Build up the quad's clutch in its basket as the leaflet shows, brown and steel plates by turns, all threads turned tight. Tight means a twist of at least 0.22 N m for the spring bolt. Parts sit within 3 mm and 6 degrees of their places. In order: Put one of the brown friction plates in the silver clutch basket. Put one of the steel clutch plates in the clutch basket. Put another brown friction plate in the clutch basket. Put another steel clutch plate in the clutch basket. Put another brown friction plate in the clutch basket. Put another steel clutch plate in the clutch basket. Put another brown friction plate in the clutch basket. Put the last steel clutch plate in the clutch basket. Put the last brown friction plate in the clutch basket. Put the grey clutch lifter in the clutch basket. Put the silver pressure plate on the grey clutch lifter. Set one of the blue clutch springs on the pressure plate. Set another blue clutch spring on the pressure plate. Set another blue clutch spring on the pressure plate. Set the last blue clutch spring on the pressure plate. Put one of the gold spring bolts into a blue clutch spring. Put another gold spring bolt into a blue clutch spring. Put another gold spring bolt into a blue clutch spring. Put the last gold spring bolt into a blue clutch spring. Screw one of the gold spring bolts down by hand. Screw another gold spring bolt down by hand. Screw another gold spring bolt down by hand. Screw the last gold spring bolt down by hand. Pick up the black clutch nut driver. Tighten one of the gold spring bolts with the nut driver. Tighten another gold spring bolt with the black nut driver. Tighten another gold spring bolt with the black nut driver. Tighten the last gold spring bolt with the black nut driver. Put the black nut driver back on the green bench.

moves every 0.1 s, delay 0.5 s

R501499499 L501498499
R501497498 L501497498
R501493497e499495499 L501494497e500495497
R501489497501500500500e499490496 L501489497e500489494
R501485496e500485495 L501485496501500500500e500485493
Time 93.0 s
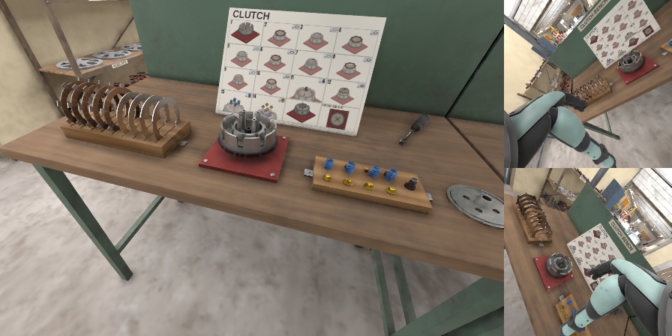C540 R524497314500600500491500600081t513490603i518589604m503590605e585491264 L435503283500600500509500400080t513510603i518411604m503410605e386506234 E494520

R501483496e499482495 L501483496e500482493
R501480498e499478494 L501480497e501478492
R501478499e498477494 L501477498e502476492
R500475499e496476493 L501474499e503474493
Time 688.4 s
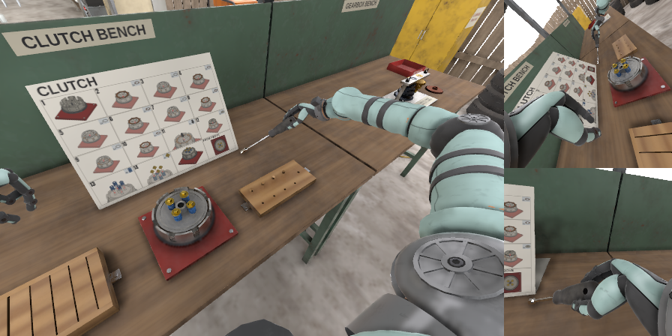C546 R539608409436577493489500599026t514519604i520558605m506557605e595556323 L409584301500600500461500408004t513473605i513448606m506463562e372555213 E471541

R505519498501500493500t500507499
R504517498501500494500i499496499
R503515499501500495500t500507499
R502514499501500495500m499498499
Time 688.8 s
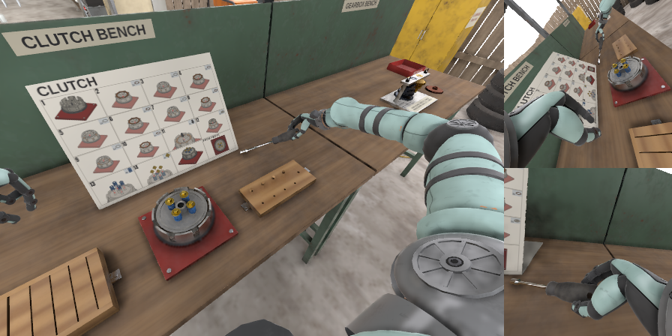C546 R544620409446584494489500599028t513517604i519558605m506557605e594559323 L409584301500600500461500408004t513473605i513448606m506463562e372555213 E471541

R501512499501500495500
R500506499
R500501498
hold
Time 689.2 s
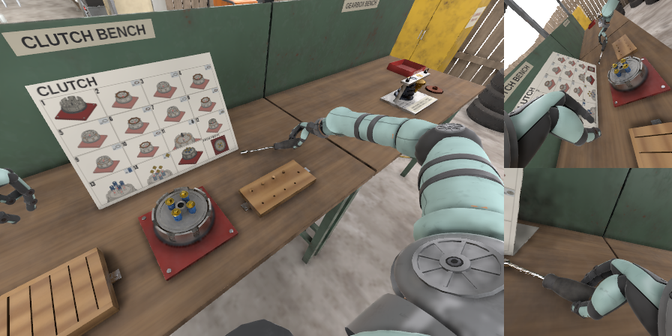C546 R546629409455589495489500599028t513517604i520558605m506558605e592562324 L409584301500600500461500408004t513473605i513448606m506463562e372555213 E471541

hold
Rt500505499i500497500m500498499
Rt500502500i500499500m500499500
Rt500499500i500501500m500501500
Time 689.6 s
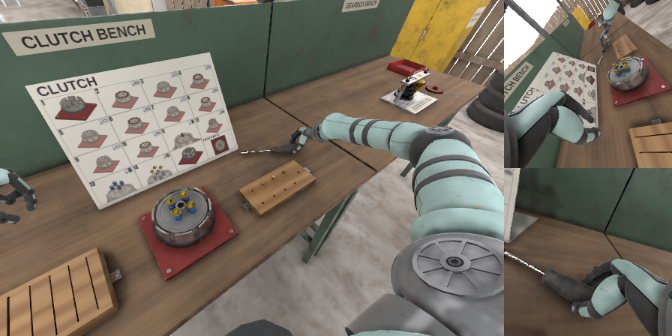C546 R547634409459591496489500599029t513517604i519558605m505558605e590564325 L409584301500600500461500408004t513473605i513448606m506463562e372555213 E471541

Rt500499500i500501500m500501500
Rt500498500i500502500m500502500
Rt500497500i500503500m500503500
Rt500494500i500506500m500508500
Rt500493500i500509500m500511500
Rt500495500i500508500
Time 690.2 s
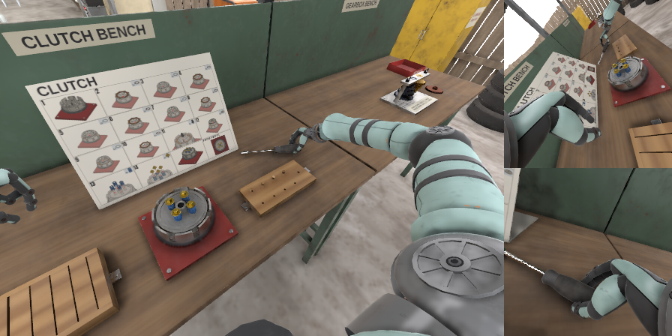C546 R547634409459591496489500599030t513516605i520559605m505559606e590564325 L409584301500600500461500408004t513473605i513448606m506463562e372555213 E471541

Rm500504499
hold
hold
R500496499
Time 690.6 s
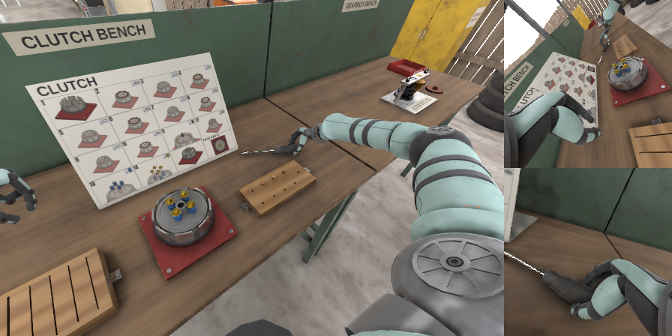C546 R547634409459591496489500599037t512513605i520563605m505563606e590564325 L409584301500600500461500408004t513473605i513448606m506463562e372555213 E471541

R500487498500500499500
R500477497500500498500t500498500i500503500m500503500
R499472495501500495500t500495500i500505500m500505500
R498471493501500491500
R498470490501500487500
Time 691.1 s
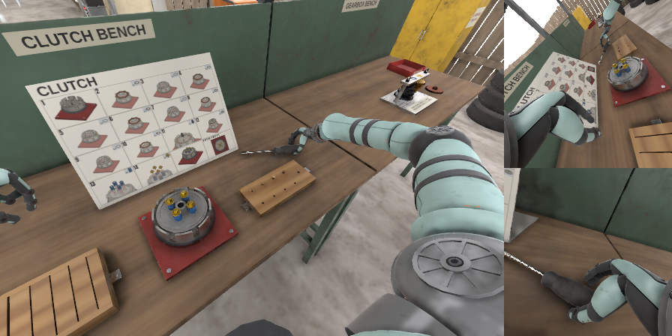C546 R547634409460591496489500599050t512508605i520570605m505570605e590564325 L409584301500600500461500408004t513473605i513448606m506463562e372555213 E471541

R498470488501500485500e500468498
R498470488501500484500e499474499
R498471489502500484500e498480498
R498475491502500486500
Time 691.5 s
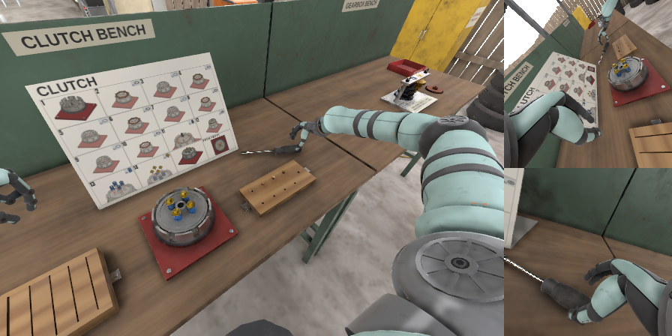C546 R547626409463593496489500599054t512506605i520573605m505573605e592556324 L409584301500600500461500408004t513473605i513448606m506463562e372555213 E471541

R499481492501500490500
R499489495500500495500
R500496498500500498500
hold
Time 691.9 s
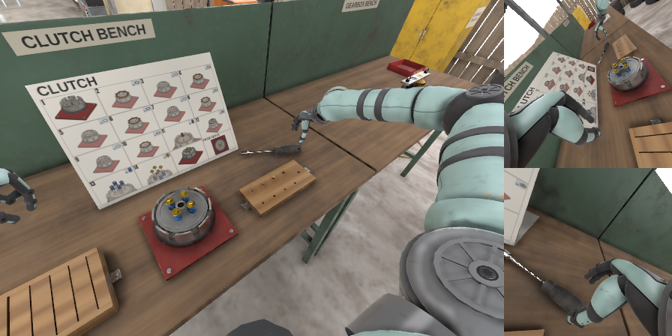C546 R547614405484599498489500599059t512503605i520575605m505575605e593543323 L409584301500600500461500408004t513473605i513448606m506463562e372555213 E471541

hold
hold
hold
hold
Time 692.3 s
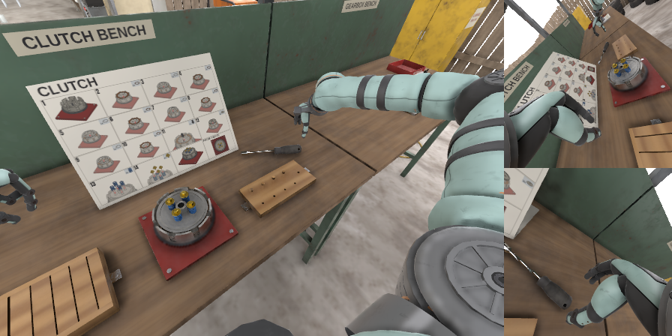C546 R547606402500600500489500599059t512503605i520575605m505575605e593538322 L409584301500600500461500408004t513473605i513448606m506463562e372555213 E471541

hold
hold
hold
hold
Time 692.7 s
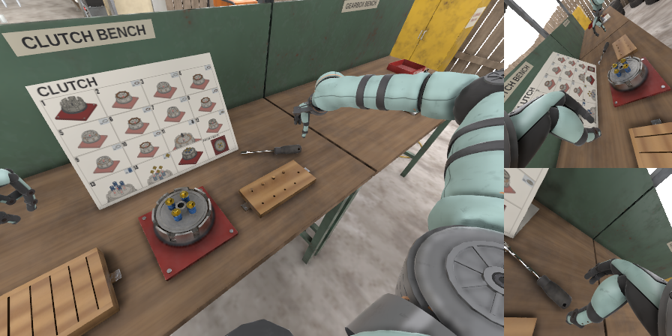C546 R547606402500600500489500599059t512503605i520575605m505575605e593538322 L409584301500600500461500408004t513473605i513448606m506463562e372555213 E471541

hold
hold
hold
hold
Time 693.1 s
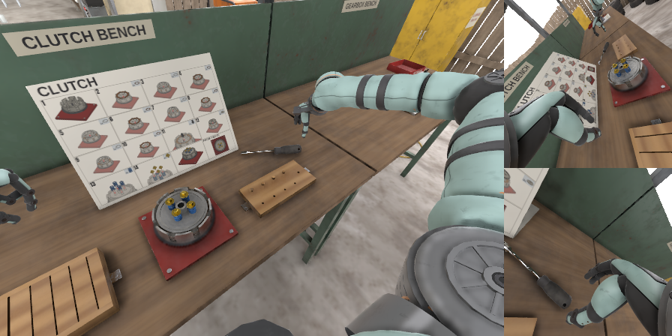C546 R547606402500600500489500599059t512503605i520575605m505575605e593538322 L409584301500600500461500408004t513473605i513448606m506463562e372555213 E471541

done
